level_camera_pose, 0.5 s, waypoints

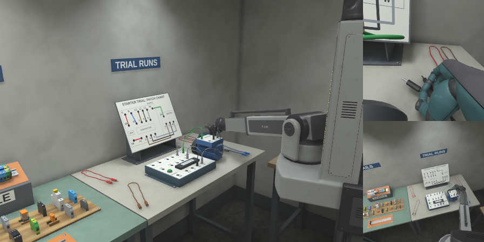R 102 647 1779, -45 88 -18, -36 0 93, 0, tips 19 40 103, 19 53 104, 7 33 75, -8 29 68, -17 31 60. Base. Camera 667, 0 26 97, 100 1 0
R526662695455588482464500593000t500500500i500500500m500500500r500500500l500500500 B500500500

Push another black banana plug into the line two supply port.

R527662696456588482464501593000t499502500i501496497m500500501r500499499l501500501
